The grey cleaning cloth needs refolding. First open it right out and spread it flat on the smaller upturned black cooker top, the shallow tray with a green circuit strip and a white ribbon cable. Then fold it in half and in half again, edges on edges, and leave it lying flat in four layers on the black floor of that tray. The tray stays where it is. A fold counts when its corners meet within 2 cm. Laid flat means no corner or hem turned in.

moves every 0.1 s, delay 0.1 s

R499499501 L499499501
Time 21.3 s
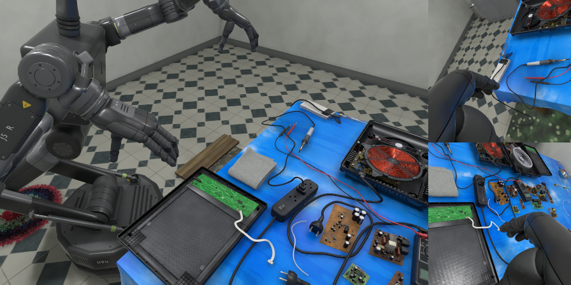C539 R462593353500600500599500510096t515488623i521606624m504606625r487607622l472604602e385596331 L518585480500600500401500490096t515512623i521394624m504394625r487393622l472396602e458567542

hold
R499499500
R499500498
R499501496501501500500
R500503494502501500500e498507501
R500505492503502500500e498510501
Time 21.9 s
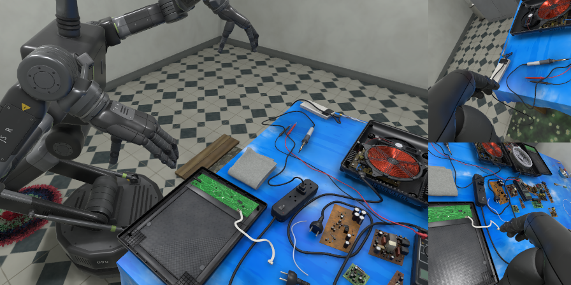C539 R462593352500600501600500510096t515488623i521606624m504606625r487607622l472604602e385597331 L518585480500600500401500490096t515512623i521394624m504394625r487393622l472396602e458567542

R500507489504502500500e499512502
R501509488504502500500e498513502
R501510488505501500500e498514502
R502514487505501500500e500517503
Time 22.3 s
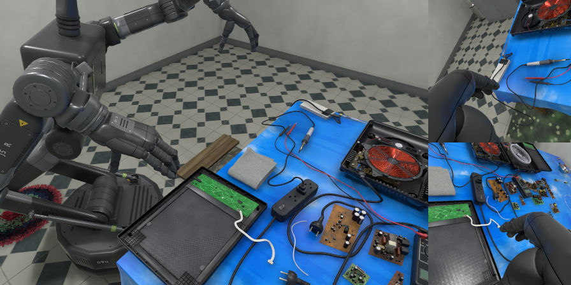C539 R463596348500600506600500507096t515488623i521606624m504606625r487607622l472604602e384601331 L518585480500600500401500490096t515512623i521394624m504394625r487393622l472396602e458567542

R503516486506501500500e500518503
R505518487507501500500e502520504
R506523488507501500500e504522505
R508524490508500500500e507524506
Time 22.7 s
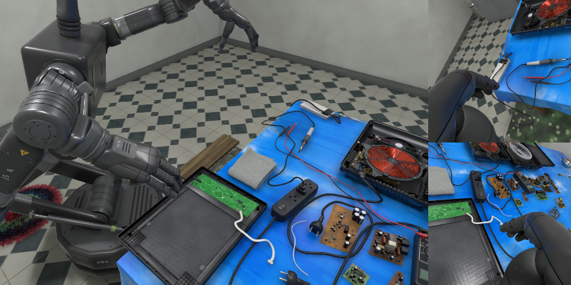C539 R465604343499599515600500506096t515488623i521606624m504606625r487607622l472604602e384607332 L518585480500600500401500490096t515512623i521394624m504394625r487393622l472396602e458568542

R510528492508499500500e509525507
R513531495509498501500e512526508
R517533499509497501500e515527509
R520535505509496501500e519527510
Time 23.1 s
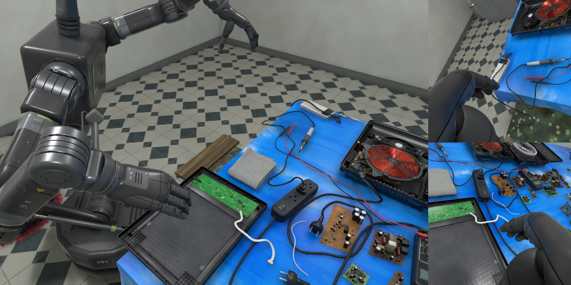C539 R469615340498597526600500508096t515488623i521606624m504606625r487607622l472604602e387616335 L518585480500600500401500490096t515512623i521394624m504394625r487393622l472396602e458567542

R524538511509495501500e522528512
R527539517510494502500e526527514
R530538523509493502500e529525515
R533537530508492503500e532523517
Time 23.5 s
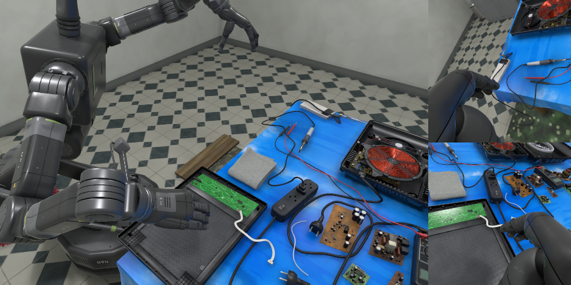C539 R479629345493592538599501515096t515488623i521606624m504606625r487607622l472604602e396626339 L518585480500600500401500490096t515512623i521394624m504394625r487393622l472396602e458567542

R535536537507491503500e535521518
R537533543506490503500e537518519
R537529549505489502500e539515521
R537524553503488502500e541511522
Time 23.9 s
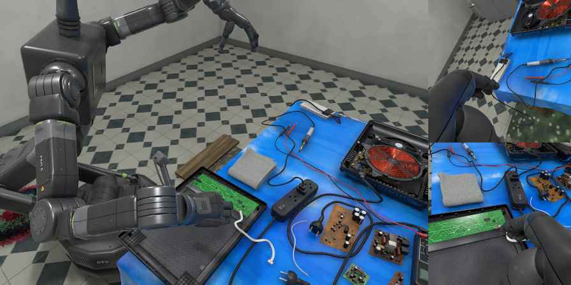C539 R492643359484588545596504528096t515488623i521606624m504606625r487607622l472604602e409634345 L518585480500600500401500490096t515512623i521394624m504394625r487393622l472396602e458567542

R536519556501487502500
R535515558499486501500
R534510560498486500500e544498523
R532506560496486500500e543493523
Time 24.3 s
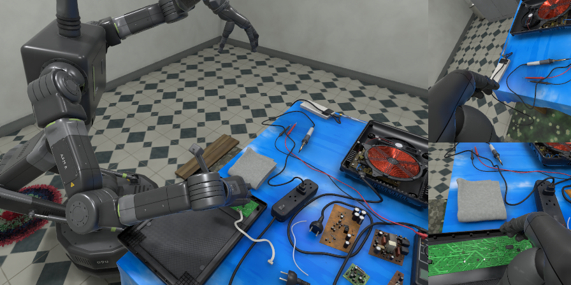C539 R506650380473587542589506545096t515488623i521606624m504606625r487607622l472604602e425637354 L518585480500600500401500490096t515512623i521394624m504394625r487393622l472396602e458567542

R529502557494486499500e542488523
R526498553492486498500e540485523
R523495550491486497500e538482523
R521493546490487497500e535480522
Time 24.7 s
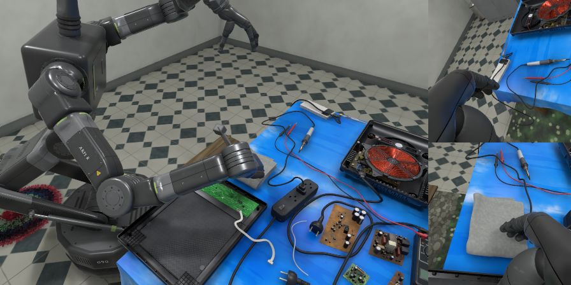C539 R517652401467590529579510560096t515488623i521606624m504606625r487607622l472604602e441633362 L518585480500600500401500490096t515512623i521394624m504394625r487393622l472396602e458567542

R520491542489488496500e533478521
R518490537488489496500e530476520
R516488532488490495500e527476519
R515487528488491495500e524475518
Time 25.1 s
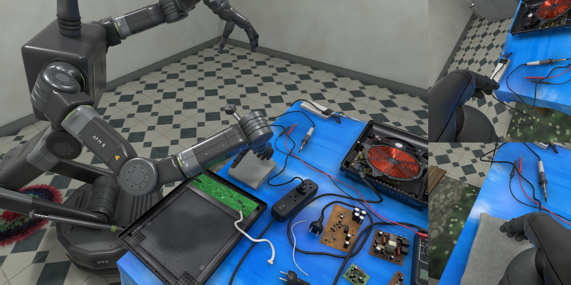C539 R525649415467594510569517570096t515488623i521606624m504606625r487607622l472604602e453625370 L518585480500600500401500490096t515512623i521394624m504394625r487393622l472396602e458567542

R514487523488492495500e521476517
R512487518489493495500e518477516
R511486515489494495500e515478514
R509487512490496496500e513479512
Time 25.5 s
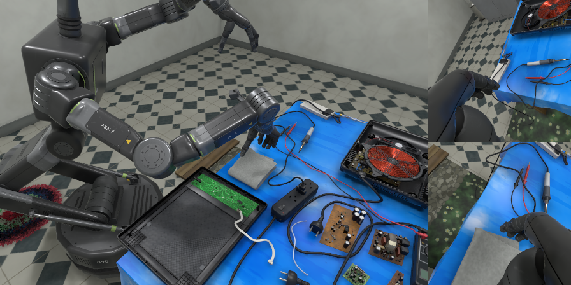C539 R530645423473596492563524574096t515488623i521606624m504606625r487607622l472604602e461616376 L518585480500600500401500490096t515512623i521394624m504394625r487393622l472396602e458567542

R508488509491496496500e511482511
R507490507493497496500e508485509
R506491505494497497500e506487508
R504492504495498498500
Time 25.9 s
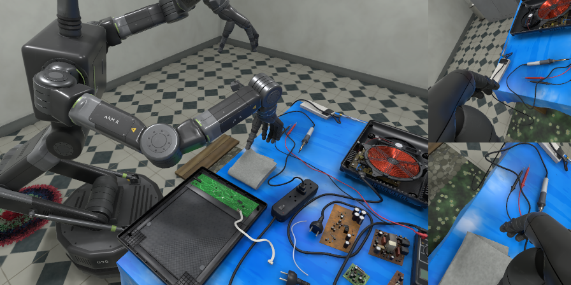C539 R534641425478596480561529574096t515488623i521606624m504606625r487607622l472604602e466609380 L518585480500600500401500490096t515512623i521394624m504394625r487393622l472396602e458567542

R502494503497499498500
hold
hold
hold
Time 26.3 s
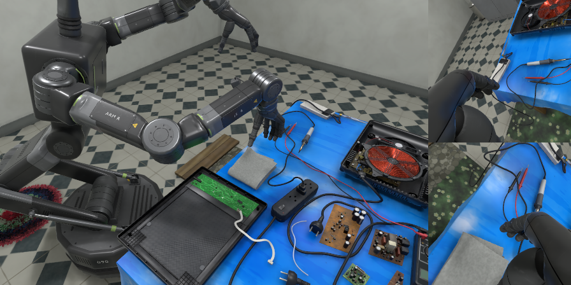C539 R535640426481595476560531574096t515488623i521606624m504606625r487607622l472604602e467606382 L518585480500600500401500490096t515512623i521394624m504394625r487393622l472396602e458567542

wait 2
R498497501
hold
R498497501499500500500
hold
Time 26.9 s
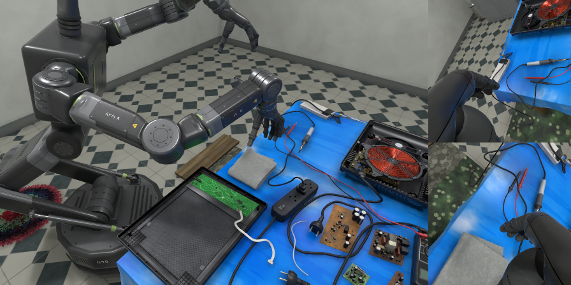C539 R535639426481595477560530574096t515488623i521606624m504606625r487607622l472604602e467606381 L518585480500600500401500490096t515512623i521394624m504394625r487393622l472396602e458567542

hold
hold
R500504502t500505501i500495501m500495500r500495500l500497502
R501509504t500510501i500490501m500489500r500489500l500492504
R501513505500500501500t500511501i500488501m500488500r500488500l500491504
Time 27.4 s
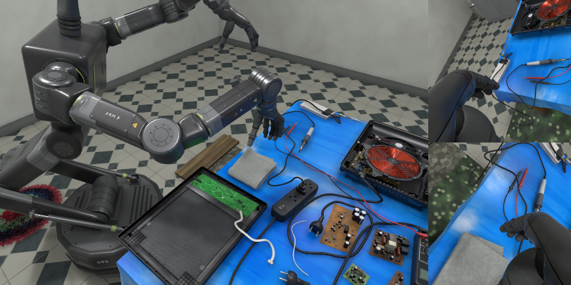C539 R535639426481595476560531574096t515489623i521604625m504605625r487606622l472604603e467606382 L518585480500600500401500490096t515512623i521394624m504394625r487393622l472396602e458567542

R501513505499500501500t500512500i500488500m500488500r500488500l501492504
R502512504t500512500i500489500m500488500r500488500l501494503
R502512505t500512500i500489500m500488500r500488500l500491503
R502512505499500500500t500513500i500489500m500488500r500488500l500489502
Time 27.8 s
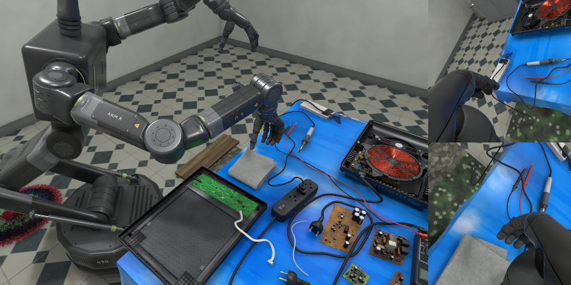C539 R536645428479595475560532573070t515504624i521588626m504590625r488590622l472594608e467608384 L518585480500600500401500490096t515512623i521394624m504394625r487393622l472396602e458567542

R501513505t500506500i500493500r500493500l500492500
R502512504t500508500m500498500r500495500l500495499
R502512504t500499500i500498500m500498500r500498500l499503499
R502512505499500501500t500503500i500496500m500496500r500497500l499503499
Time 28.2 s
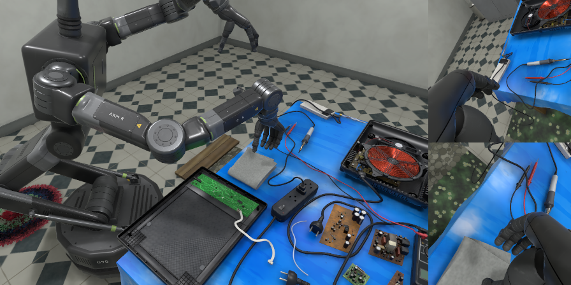C539 R537650429479594474560533573048t515515624i521578626m504578625r488578622l473580610e468610386 L518585480500600500401500490096t515512623i521394624m504394625r487393622l472396602e458567542

R501512505t500505499m500498499l500496499
R501507503t501519497i500490499m500495499r500498500
Rt500501500i500499500m500499500l500499500
Rt500497501l500499500
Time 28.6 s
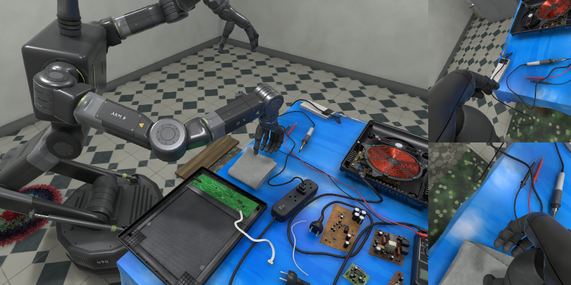C539 R538655431478594474559534573037t515523624i521573625m504575625r488576622l473578609e468611389 L518585480500600500401500490096t515512623i521394624m504394625r487393622l472396602e458567542

R499498501
hold
R499500501
R499502501t500499500
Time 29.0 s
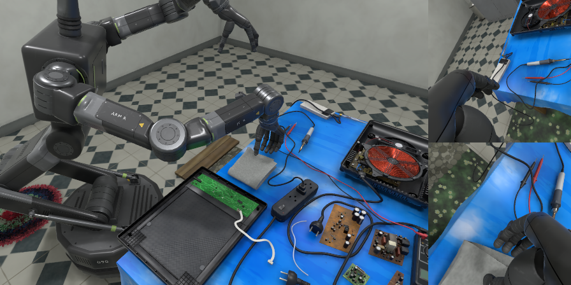C539 R538655431478594474559534573039t515520625i521574626m504575625r488575622l473577609e468611389 L518585480500600500401500490096t515512623i521394624m504394625r487393622l472396602e458567542

R499504501
R499505500
R498505500
R498505500
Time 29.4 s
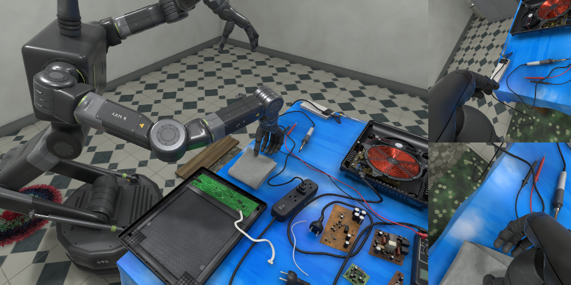C539 R538657431478594474559534573040t515519625i521574626m504575625r488575622l473577609e468612389 L518585480500600500401500490096t515512623i521394624m504394625r487393622l472396602e458567542

R498504500
R499503501
R499503501
R499503501
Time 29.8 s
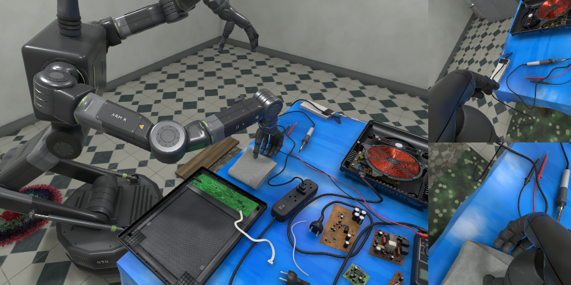C539 R538659431478594474559534573040t515519625i521574626m504575625r488575622l473577609e468613389 L518585480500600500401500490096t515512623i521394624m504394625r487393622l472396602e458567542

R499503500500500499500
R499503500
R499503500
R499503501
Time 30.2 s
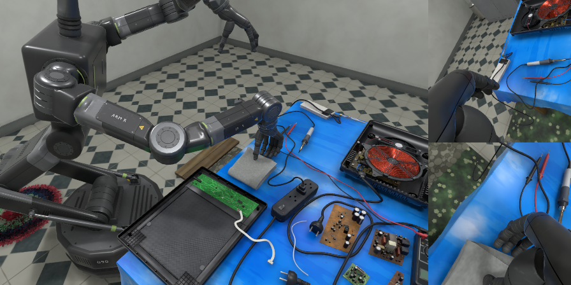C539 R538660431479594474560534573040t515519625i521574626m504575625r488575622l473577609e467614389 L518585480500600500401500490096t515512623i521394624m504394625r487393622l472396602e458567542

R499503501
R499498500
R498498500
Ri500502500
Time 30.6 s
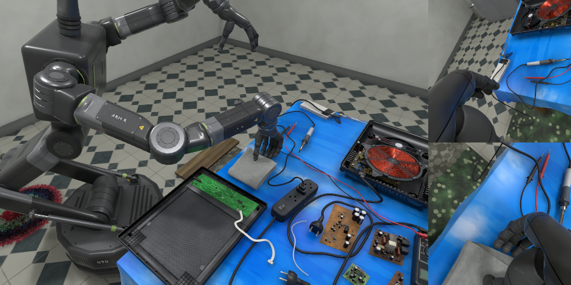C539 R538661431479594474559534573040t515519625i521573625m504575625r488575622l473577609e467614389 L518585480500600500401500490096t515512623i521394624m504394625r487393622l472396602e458567542

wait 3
R499498500t500502500i500499500m500499500r500498500l500498500
R499497500t500505500i500495500m500495500r500495500l500495500
R498497500t500505500r500495500l500495500
R498496500t500505500i500495500m500495500r500495500l500495500
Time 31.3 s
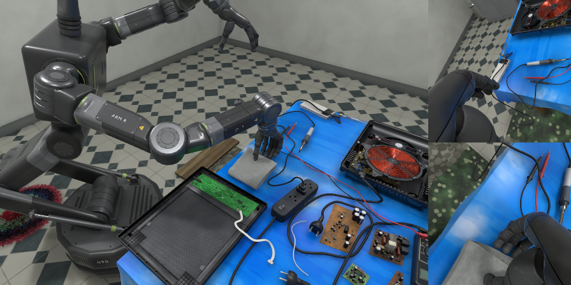C539 R538661430479594474559534573035t515522625i521572625m504572625r488572622l472574609e467614389 L518585480500600500401500490096t515512623i521394624m504394625r487393622l472396602e458567542

R498497499t500505500i500495500m500495500r500495500l500495500
R498497499500500501500i500495500m500495500r500495500l500495500
R498497499t500505500i500495500m500495500r500495500l500495500
R498497500t500505500i500495500m500495500r500495500l500495500
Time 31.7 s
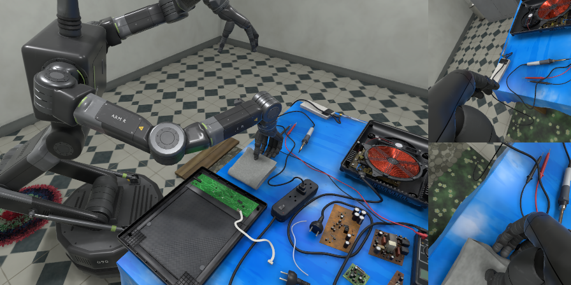C539 R538660430478594474559534573023t515527625i521565625m504566625r488566622l472568609e467614389 L518585480500600500401500490096t515512623i521394624m504394625r487393622l472396602e458567542

R498497500t500505500i500495500m500495500r500495500l500495500
R498497500t500505500i500495500m500495500r500495500l500495500
R498497500t500505500i500495500m500495500r500494500l500495500
R498497499t500505500i500495500m500495500r500494500l500495500
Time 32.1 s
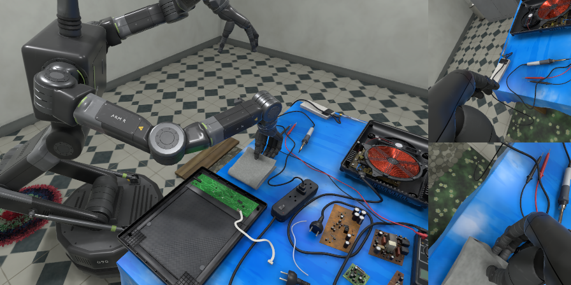C539 R537659430478594474559534573012t515533625i521560626m504560625r488560622l472562609e467614388 L518585480500600500401500490096t515512623i521394624m504394625r487393622l472396602e458567542

Rt500506500i500494500m500495500r500494500l500495500
R498498499t500507500i500494500m500495500r500494500l500495500
R498498500t500508499i500493499m500494499r500494500l501495500
R498497499i500492498m500494499r500494500l501495500
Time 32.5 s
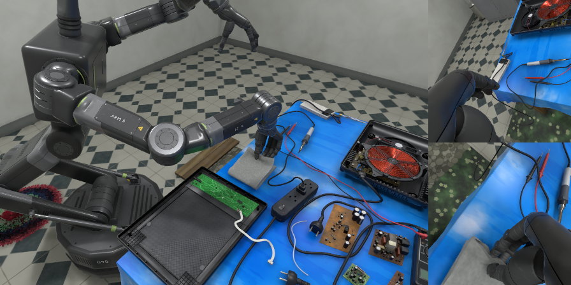C539 R537659429478594474559534573006t515535626i521556627m504555626r488552622l472555609e467613388 L518585480500600500401500490096t515512623i521394624m504394625r487393622l472396602e458567542

R497495499t500505498m500493499l500495500
R497491498500500499500i500496499m500493499l500496500
R495482497502500497500t500511497i499495498m500498498
R494474494505500496500t501519495i499492497m501497497
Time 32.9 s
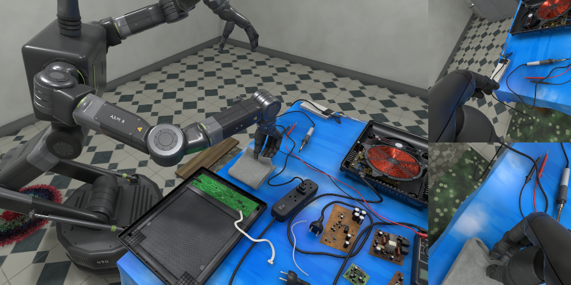C539 R537657429479594474559534573005t515533626i521553626m504551627r488548622l472550609e467613387 L518585480500600500401500490096t515512623i521394624m504394625r487393622l472396602e458567542

R493469493507500495500t502525492i499489496m501496497
R494470493507500495500t502525491i499488495m501493497
R495479496504500496500
hold
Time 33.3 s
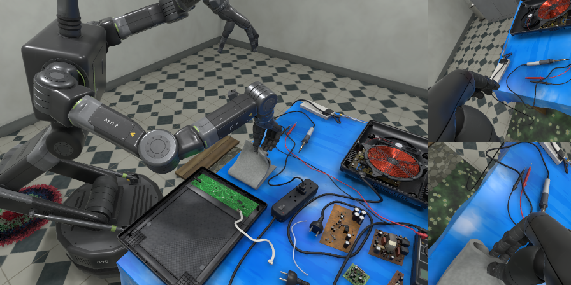C539 R535647426485597482561524575003t515536626i521554626m504553626r488547622l472549609e464612379 L518585480500600500401500490096t515512623i521394624m504394625r487393622l472396602e458567542

hold
hold
hold
R499498501
R498495500501500500500
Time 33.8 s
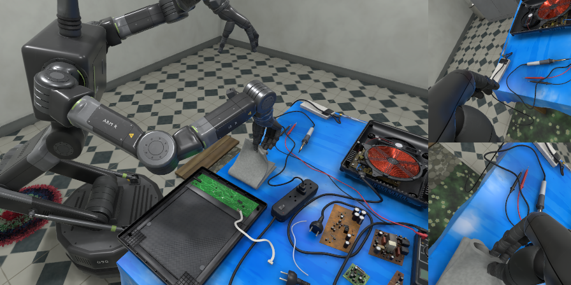C539 R535646426486597482561523576003t515536626i521554626m504554627r488547622l472549609e463612378 L518585480500600500401500490096t515512623i521394624m504394625r487393622l472396602e458567542

R494481492503500498500
R488465483505500496500
R484454475507500494500
R482454473507500495500
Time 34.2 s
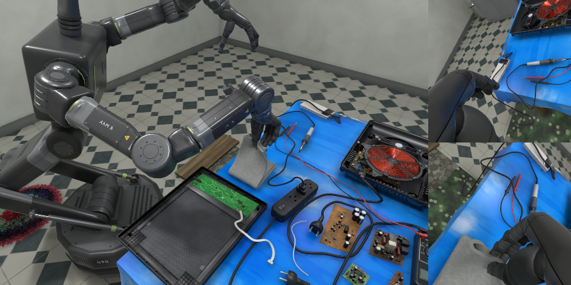C539 R532638422489598486562517576003t515537626i521554626m504554627r488547622l472549609e462611374 L518585480500600500401500490096t515512623i521394624m504394625r487393622l472396602e458567542

R481456471507500495500
R481458469507500495500e482488470
R480461466506500495500
R480464463506500496500
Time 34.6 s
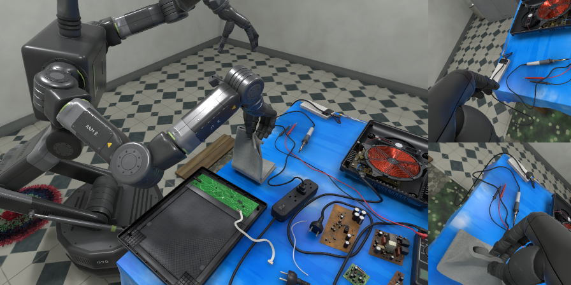C539 R526622411496600496563506577002t515537625i521555626m504554627r488547622l472549609e455608362 L518585480500600500401500490096t515512623i521394624m504394625r487393622l472396602e458567542

R478470461506499496500
R477476459506500496500
R476483457505500496500
R476490455504500497500
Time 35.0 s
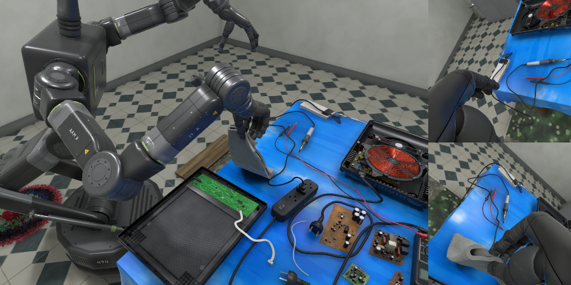C539 R518612396502600503563496578002t515537625i521555626m504554627r488547622l472549609e445605351 L518585480500600500401500490096t515512623i521394624m504394625r487393622l472396602e458567542

R475497454504500497500
R475504454504500497500
R475510457504500497500
R475515460504500497500
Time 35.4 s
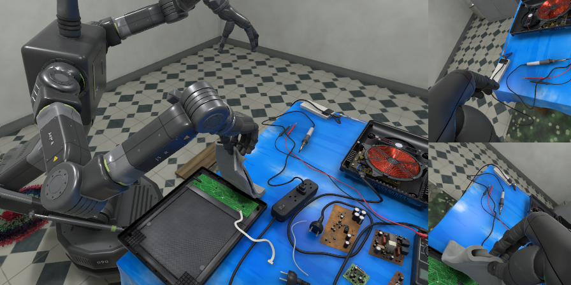C539 R509612379507599509563489577002t515537625i521555626m504554627r488547622l472549609e430603340 L518585480500600500401500490096t515512623i521394624m504394625r487393622l472396602e458567542

R475520464503500498500
R476524467503500498500
R476529471502499498500
R477532473502500498500e465441495
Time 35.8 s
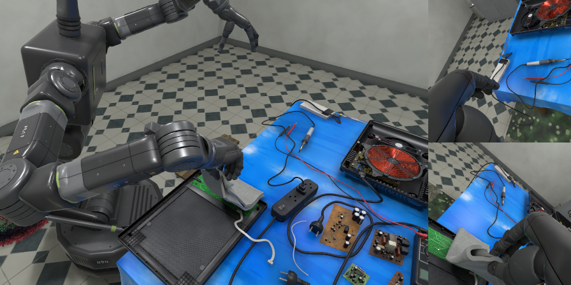C539 R501620366510599513562483577002t515537625i521555626m504554627r488547622l472549609e411595332 L518585480500600500401500490096t515512623i521394624m504394625r487393622l472396602e458567542

R477533474502500498500
R477534473503500498500
R476534473503500498500
R476534473502500498500
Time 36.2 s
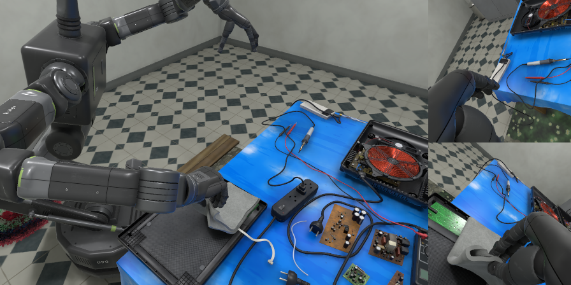C539 R493633356512598516561480576002t515537625i521555626m504554627r488547622l472549609e399577331 L518585480500600500401500490096t515512623i521394624m504394625r487393622l472396602e458567542

R476534474502500498500
R477534474502500498500e493509498
R478532476502500498500e494515497
R480529478e494514498
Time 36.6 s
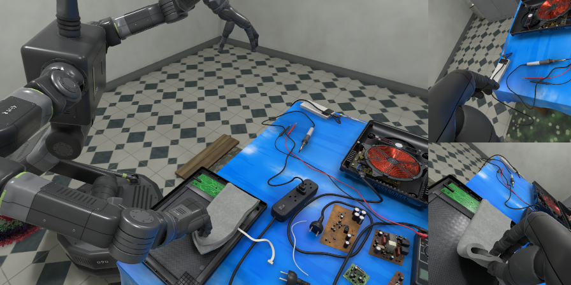C539 R484646345515597519561475575002t515538625i521555626m504554627r488547622l472549609e395575331 L518585480500600500401500490096t515512623i521394624m504394625r487393622l472396602e458567542

R482524481502500499500e496515498
R485519484e497516498
R491510491
hold
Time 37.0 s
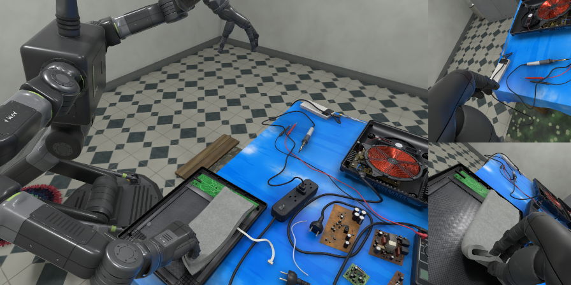C539 R478655338517596522561473575002t515538625i521555627m504554627r488547622l472549609e393581330 L518585480500600500401500490096t515512623i521394624m504394625r487393622l472396602e458567542

hold
hold
hold
R498499500t502519493i499488496m500494496r500501500l500502500
R498499499499500500500t501507497i499498498m500502498r500507500l499505500
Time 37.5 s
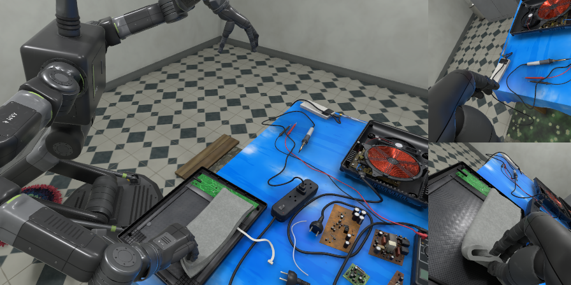C539 R478656338516596522561473575002t515538625i521555627m504554627r488547622l472549609e393582330 L518585480500600500401500490096t515512623i521394624m504394625r487393622l472396602e458567542

R498499499498500500500t500494499i500511500m500510498r500517500l499515501
R498498499497500501500t500489499i499511499m500511499r500515500l500518500
R497496499t500487500i500511499m500511499r500508499l500512500
R497492499498500502500t500492500i500505499m500505500r500507500l501507499
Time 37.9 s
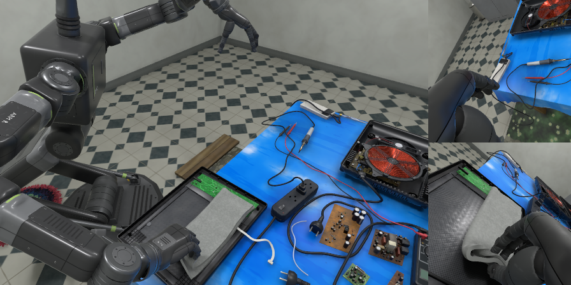C539 R477656337516597520561475575015t515534624i521563626m504563625r487561622l471562610e392582330 L518585480500600500401500490096t515512623i521394624m504394625r487393622l472396602e458567542

R497490498498500502500t500497500i500501500r500505500l501503500
R497490498497500502500
hold
hold
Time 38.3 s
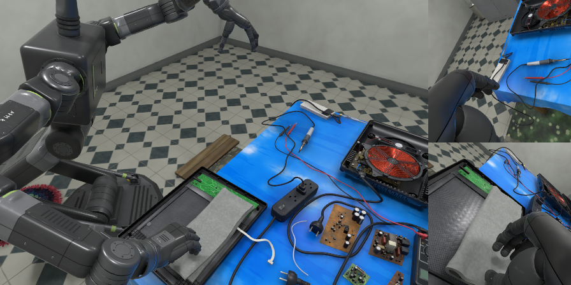C539 R476654336514598517561478576027t515526624i521568626m504568625r487568622l473569609e391580330 L518585480500600500401500490096t515512623i521394624m504394625r487393622l472396602e458567542

Rt500501500
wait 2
R499496501 L498496501
R499489501500500499500e499495499 L497489501500500499500e501501494
R499480501e498487499 L497479501e499498490
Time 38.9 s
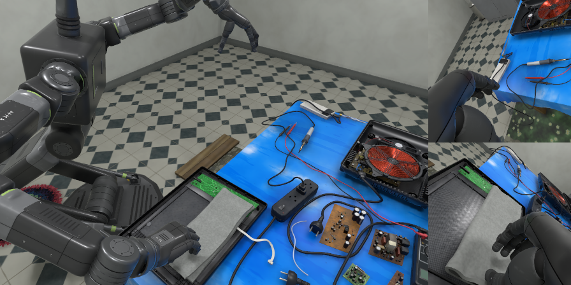C539 R476653336513598516562479576026t515526624i521567626m504568625r487568622l473569610e391580330 L518585480500600500401500490096t515512623i521394624m504394625r487393622l472396602e458567542

R499472501e497481498 L496471500e497492487
R498469501500500499500e498478498 L497468501e495486485
R499468501e498477498 L498469501e494483485
R499470500e499477499 L500471501e493481487
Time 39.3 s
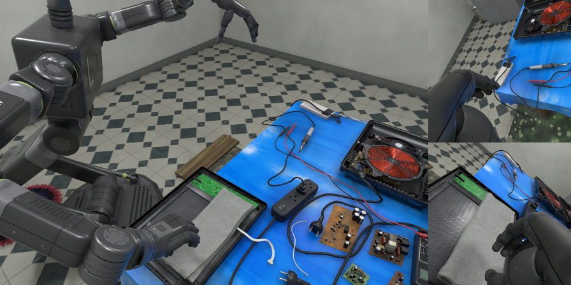C539 R476644336514598516561478576026t515527624i521567626m504568625r487568622l473569610e389574330 L517575480501600500401501490096t515512623i521394624m504394625r487393622l472396602e457564538

R500473501e500479499 L500475501e494482489
R499479501e501482499 L500480501e495485491
R499481501e501484499 L500483502e495487492
R499479501e501482499 L499479501e494484491
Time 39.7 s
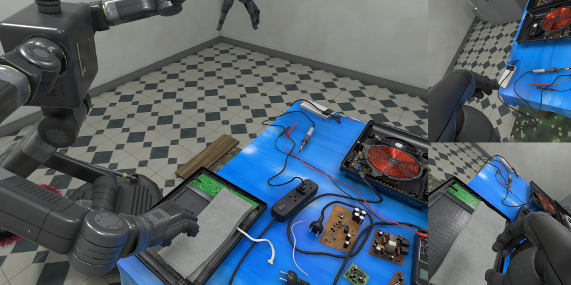C539 R476634336515598516561478576026t515527624i521567626m504568625r487568622l473569610e388565330 L517566480500600500401500490096t515512623i521394624m504394625r487393622l472396602e455558534

R500474501500500500500e501479499 L499476501e494482489
R499474501e502477500 L499476501e494483488
R499479501500500501500e503478500 L500481501e495486488
R499487501e504483500 L501488501e497493488
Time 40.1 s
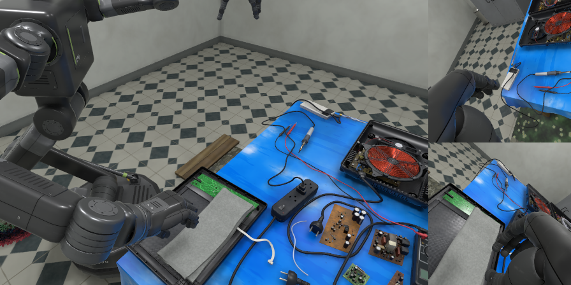C539 R476626336515598517561478576026t515527624i521567626m504568625r487568622l473569610e388557329 L517557480500600500401501490096t515512623i521394624m504394625r487393622l472396602e452552531

L501496502500500501500e499501490
hold
hold
hold
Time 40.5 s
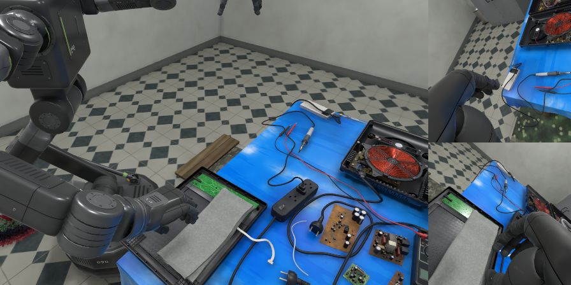C539 R476623336514598517561479576026t515527624i521567626m504568625r487568622l473569610e389553329 L518556480499600500401499490096t515512623i521394624m504394625r487393622l472396602e452551528

hold
R499498501
L499498501
hold
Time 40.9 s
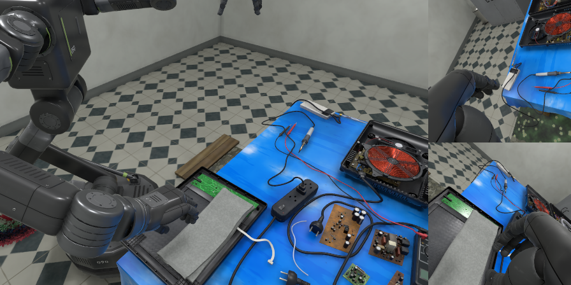C539 R476623336514598517561478576026t515527624i521567626m504568625r487568622l473569610e389553329 L518555480499600500401499490096t515512623i521394624m504394625r487393622l472396602e452551528

hold
hold
Re499505500 Le500499498
R499499501500502500500
R501503502500509501500
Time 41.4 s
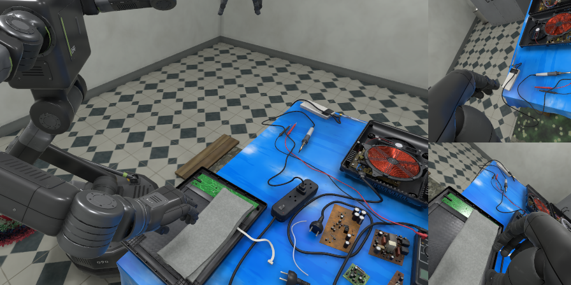C539 R476623336514598516561479576026t515527624i521567626m504568625r487568622l473569610e389554329 L518555480499600500401499490096t515512623i521394624m504394625r487393622l472396602e452551528

R502508502499516502500
R503511503499519503500
R504510502499520502500
R504510502499520502500
